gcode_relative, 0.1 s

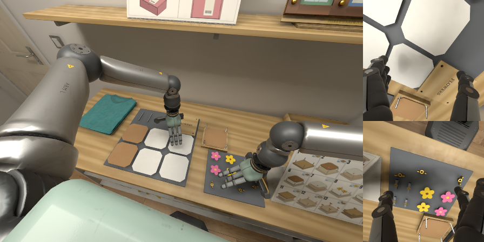R 391 -167 102, 1 -1 -100, -43 90 -1, 126, tips 0 -76 145, 23 102 129, 0 74 146, -23 101 131. L 543 213 82, -1 1 -100, 86 51 -1, 126, tips 0 81 141, 23 -79 144, 0 -79 143, -23 -79 143. Base. Head 19 49. Camera 130 25 690, 62 21 -75, 32 -95 0

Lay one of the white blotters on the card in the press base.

T2 G91 G1 X-7.5 Y21.8 Z-1.2 A-0.1 B0.0 C-5.9 S126.1
